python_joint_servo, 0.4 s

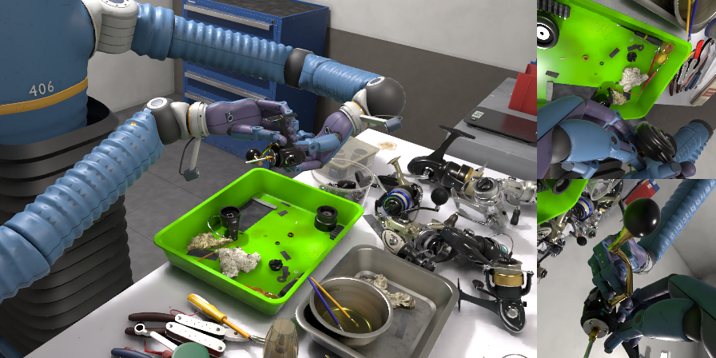R joints 75 25 -76 128 -20 -68 -12, 689 101 256, 98 -15 12, 14 98 11, 11, tips 15 30 144, 23 57 143, 6 53 142, -11 49 137. L joints 77 51 -62 98 139 -84 115, 668 134 218, -40 -90 18, 19 11 98, 7, tips 13 -31 144, 23 -54 142, 6 -53 142, -10 -36 57. Torso joints 226. Camera 1088 -529 608, -48 72 -51, 80 59 8
right.servo_j([1.314, 0.431, -1.328, 2.230, -0.348, -1.185, -0.212])
right.gripper.move(0.011)
right.move_thumb(0.015, 0.030, 0.144)
right.move_index(0.023, 0.057, 0.143)
right.move_middle(0.006, 0.053, 0.142)
right.move_ring(-0.011, 0.049, 0.137)
left.servo_j([1.351, 0.883, -1.083, 1.702, 2.418, -1.462, 2.003])
left.gripper.move(0.007)
left.move_thumb(0.013, -0.031, 0.144)
left.move_index(0.023, -0.054, 0.142)
left.move_middle(0.006, -0.053, 0.142)
left.move_ring(-0.010, -0.036, 0.057)
torso.move(0.226)

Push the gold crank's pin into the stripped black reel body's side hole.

right.gripper.move(0.000)
right.move_thumb(0.016, 0.054, 0.141)
right.move_index(0.021, 0.039, 0.135)
right.move_middle(0.006, 0.044, 0.137)
right.move_ring(-0.010, 0.045, 0.136)
left.gripper.move(0.012)
left.move_thumb(0.013, -0.029, 0.144)
left.move_index(0.023, -0.057, 0.142)
left.move_middle(0.007, -0.055, 0.142)
left.move_ring(-0.010, -0.036, 0.058)
